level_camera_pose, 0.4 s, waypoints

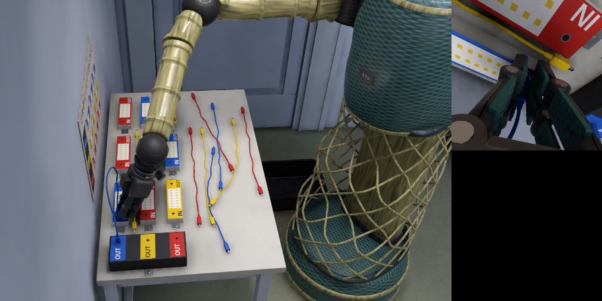R -236 1173 1004, -35 93 -13, 35 0 -94, 11. Camera 1219, 3 68 74, 100 -4 0
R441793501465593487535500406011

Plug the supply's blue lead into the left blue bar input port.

R441793501465593486536500407000
